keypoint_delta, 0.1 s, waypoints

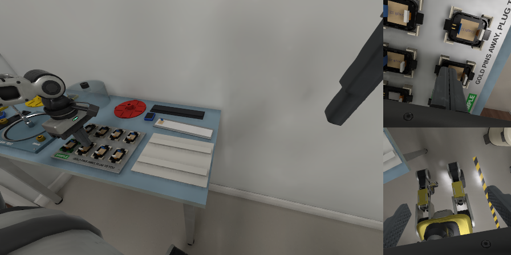R 184 73 81, 0 100 0, 91 0 -42, 110. L -356 372 337, 0 100 0, -24 0 -97, 0. Base. Head 25 42. Camera 407, 0 67 74, 100 0 0

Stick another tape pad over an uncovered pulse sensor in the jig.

R500500500 L499498500502500500502500500 B500500500 E499499
